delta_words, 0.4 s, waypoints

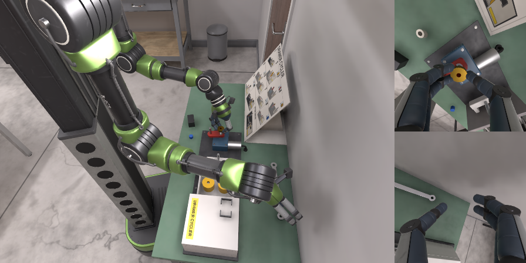R 211 705 275, 59 78 -22, 28 -45 -85, 48, tips 0 -33 145, 12 32 147, -12 32 147. L 42 802 686, 0 100 0, 68 0 -73, 19, tips 0 18 144, 12 -19 146, -12 -18 146. Base. Camera 901, -6 76 64, 100 8 0

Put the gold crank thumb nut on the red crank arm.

R right 0 open 1t500500500i500500500m500500500 L right 2 down 8 tipaway 2 tipleft 1 close 15t500479492i500519492m500520492 B500500500
